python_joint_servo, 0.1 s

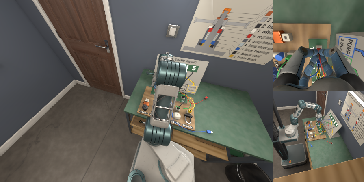R joints -56 48 25 95 0 59 52, 560 195 97, 1 0 -100, 72 -70 0, 11, tips 0 -15 158, 14 0 158, 0 16 158, -16 0 157. Torso joints 561. Base. Head 20 52. Camera 10 189 706, 58 21 -79, 33 -94 0
arm.servo_j([-0.978, 0.842, 0.443, 1.664, -0.002, 1.027, 0.910])
arm.gripper.move(0.011)
arm.move_thumb(0.000, -0.015, 0.158)
arm.move_index(0.014, 0.000, 0.158)
arm.move_middle(0.000, 0.016, 0.158)
arm.move_ring(-0.016, 0.000, 0.157)
torso.move(0.561)
base.move(0.000, 0.000, 0.000)
head.move(0.341, 0.909)

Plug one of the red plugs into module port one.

arm.servo_j([-0.976, 0.844, 0.451, 1.671, -0.005, 1.012, 0.910])
arm.gripper.move(0.000)
arm.move_thumb(0.000, -0.011, 0.156)
arm.move_index(0.008, 0.000, 0.155)
arm.move_middle(0.000, 0.010, 0.155)
arm.move_ring(-0.011, 0.000, 0.154)
